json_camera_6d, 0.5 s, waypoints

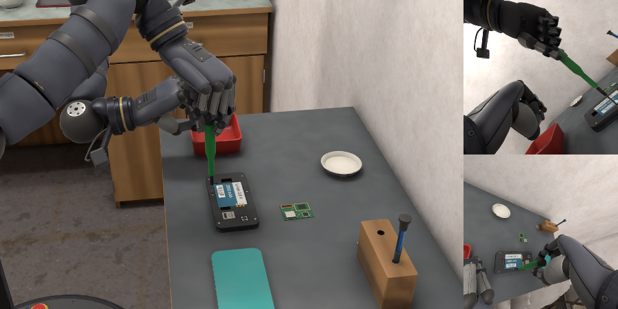R -34 -42 904, -3 89 46, 90 22 -37, 3, tips 19 34 124, 19 58 125, 6 45 63, -10 43 56, -22 42 50. L -31 -58 1036, 85 30 43, -50 68 53, 0, tips 21 -44 80, 18 -48 125, 6 -43 74, -10 -40 67, -22 -39 60. Base. Camera 1489, -1 -83 -56
{"right": {"position": [-0.034, -0.042, 0.904], "rotation": [0.426, -0.400, 0.811, 0.904, 0.221, -0.366], "gripper": 0.003, "thumb": [0.019, 0.034, 0.124], "index": [0.019, 0.058, 0.125], "middle": [0.006, 0.045, 0.063], "ring": [-0.010, 0.043, 0.056], "little": [-0.022, 0.042, 0.050]}, "left": {"position": [-0.031, -0.058, 1.036], "rotation": [0.132, 0.667, -0.733, -0.502, 0.683, 0.531], "gripper": 0.000, "thumb": [0.021, -0.044, 0.080], "index": [0.018, -0.048, 0.125], "middle": [0.006, -0.043, 0.074], "ring": [-0.010, -0.040, 0.067], "little": [-0.022, -0.039, 0.060]}, "base": [0.000, 0.000, 0.000]}

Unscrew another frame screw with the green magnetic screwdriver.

{"right": {"position": [-0.033, -0.039, 0.905], "rotation": [-0.044, -0.445, 0.894, 0.999, -0.035, 0.032], "gripper": 0.000, "thumb": [0.021, 0.054, 0.117], "index": [0.020, 0.040, 0.118], "middle": [0.006, 0.045, 0.063], "ring": [-0.011, 0.042, 0.056], "little": [-0.021, 0.041, 0.051]}, "left": {"position": [-0.030, -0.058, 1.035], "rotation": [0.132, 0.667, -0.733, -0.503, 0.682, 0.531], "gripper": 0.000, "thumb": [0.021, -0.044, 0.080], "index": [0.017, -0.047, 0.124], "middle": [0.006, -0.043, 0.075], "ring": [-0.010, -0.040, 0.067], "little": [-0.022, -0.039, 0.060]}, "base": [0.001, 0.000, 0.000]}
